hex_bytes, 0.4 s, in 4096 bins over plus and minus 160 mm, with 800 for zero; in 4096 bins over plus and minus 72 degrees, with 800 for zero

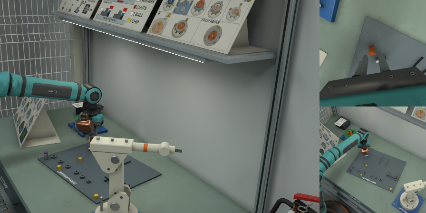R -299 738 1622, 0 100 0, 98 0 -18, 29. Base. Camera 797, 1 33 94, 100 -4 0

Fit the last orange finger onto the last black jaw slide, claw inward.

805801940800800800BCB800800800
